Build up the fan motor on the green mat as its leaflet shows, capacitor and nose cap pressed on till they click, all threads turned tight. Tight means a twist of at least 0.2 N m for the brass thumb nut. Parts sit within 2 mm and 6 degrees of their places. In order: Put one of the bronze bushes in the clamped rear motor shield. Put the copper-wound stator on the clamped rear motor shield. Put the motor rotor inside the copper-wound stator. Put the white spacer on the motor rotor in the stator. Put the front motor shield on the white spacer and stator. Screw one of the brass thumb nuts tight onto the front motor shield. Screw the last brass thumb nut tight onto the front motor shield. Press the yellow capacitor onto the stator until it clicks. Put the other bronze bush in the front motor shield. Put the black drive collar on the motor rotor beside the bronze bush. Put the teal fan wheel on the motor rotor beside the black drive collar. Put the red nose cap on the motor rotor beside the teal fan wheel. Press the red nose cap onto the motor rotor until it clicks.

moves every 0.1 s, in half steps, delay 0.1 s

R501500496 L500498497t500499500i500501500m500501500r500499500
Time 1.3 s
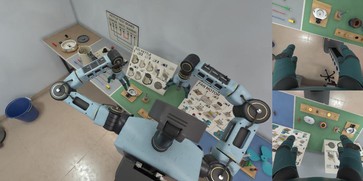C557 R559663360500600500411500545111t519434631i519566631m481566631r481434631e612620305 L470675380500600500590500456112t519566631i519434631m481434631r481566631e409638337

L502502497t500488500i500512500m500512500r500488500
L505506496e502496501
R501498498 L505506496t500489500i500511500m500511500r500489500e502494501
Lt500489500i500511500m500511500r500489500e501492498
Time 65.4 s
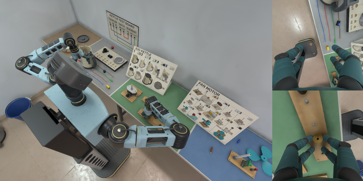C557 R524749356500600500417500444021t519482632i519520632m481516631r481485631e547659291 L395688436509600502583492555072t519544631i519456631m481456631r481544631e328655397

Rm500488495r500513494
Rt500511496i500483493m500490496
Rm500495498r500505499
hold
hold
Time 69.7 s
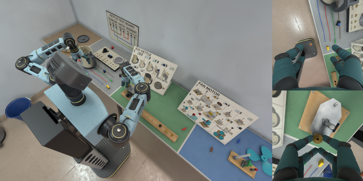C557 R479733421500600500458500409019t518483630i519518631m481507627r481495627e507660352 L395688436509600502583492555072t519544631i519456631m481456631r481544631e328656397

hold
R503500500
hold
hold
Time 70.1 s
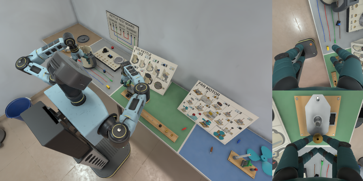C557 R480733422500600500435500424019t518483630i519518631m481507627r481495627e507661352 L395688436509600502583492555072t519544631i519456631m481456631r481544631e328656397

R501502498500500500500t500507498i500486495m500496498r500503498
R500504497t500502500i500495499m500499500r500501500
Rt500499500i500501500m500501500r500499500
R504502498t500497500i500503500m500503500r500497500
R527500498t500497500i500504500m500503500r500496500
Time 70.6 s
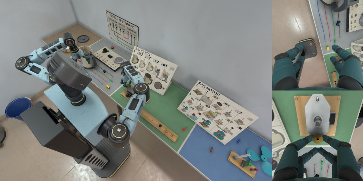C557 R480733422500600500434500424021t518481631i519519631m481508628r481494627e506661352 L395688436509600502583492555072t519544631i519456631m481456631r481544631e328656397

R544498498i500502500r500497500
R527496508t500500499
R495498519t500501500i500497499m500501500
R469498531i500495499
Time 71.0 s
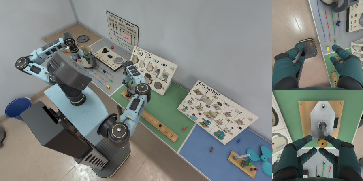C557 R485733423500600500434500424031t518480630i519527632m481511628r481491627e506662352 L395688436509600502583492555072t519544631i519456631m481456631r481544631e328656397

R455498533i500491498
R447498507i500486497e468494513
R447500470i500485497e516484495
R477498447t500499500i500494499m500505501r500494501
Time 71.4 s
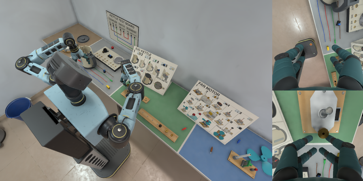C557 R476733427500600500434500424026t518480631i519522630m481511628r481490627e500661354 L395689437509600501583492555072t519544631i519456631m481456631r481544631e328655397

R513498447i500500501m500507502r500491503
R535498454m500508503r500491503
R543500460i500502501
R550500488
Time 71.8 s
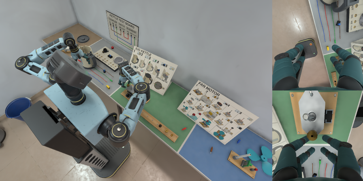C557 R478733419500600501435501424033t517471632i519520631m481518630r481483630e511659350 L395689437509600501583492555072t519544631i519456631m481456631r481544631e328655396

R550498523t501510498i500501500
R523498543t501504499m500501500r500499500
R487500543t501500500m500501500r500498500
R465500539m500501500
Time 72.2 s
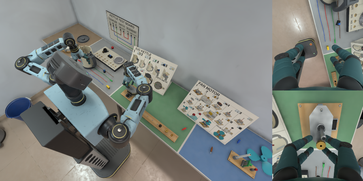C557 R485733422500600500435499424026t519481630i519523631m481520631r481481630e506661352 L395688436509600502583492555072t519544631i519456631m481456631r481544631e328655396

R453498535
R450500507t499499500i500488498m500501500
R450500470i500487498e521486496
R477498447i500495499
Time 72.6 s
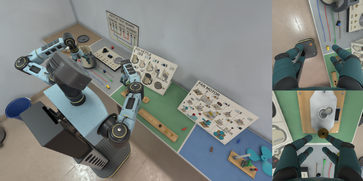C557 R476733426500600499435499424028t519479631i519523631m481521631r481479631e500662354 L395689437509600501583492555072t519544631i519456631m481456631r481544631e328655396

R513496447i500499500
R535496454i500502500
R545500461t501504500
R550500488t502509499
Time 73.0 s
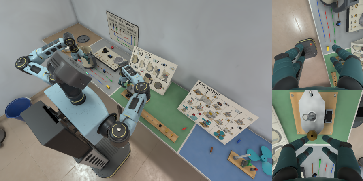C557 R478733419500600501435501424034t517471632i519521631m481521631r481479631e511659350 L395689437509600501583492555072t519544631i519456631m481456631r481544631e328655396

R550498523t502510498
R523498543t501504499
R489500544t500499500
R465500539
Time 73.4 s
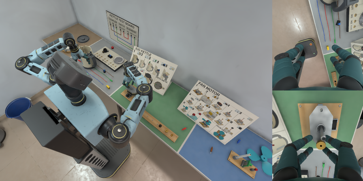C557 R485733422500600500435499424026t519480631i519523631m481521631r481479631e507661352 L395688436509600502583492555072t519544631i519456631m481456631r481544631e328655396

R453498535i500494500r500499501
R448500506i500487498
R450500470i500487498e521488496
R479498449i500495499
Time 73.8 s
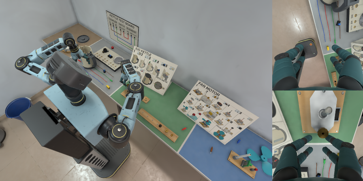C557 R476733426500600499435500424028t519478631i519523631m481521631r481478631e500661354 L395689437509600501583492555072t519544631i519456631m481456631r481544631e328655397

R513498447i500500501
R535498454
R545500461t501504499i500502500
R551500489t501509499i500501500
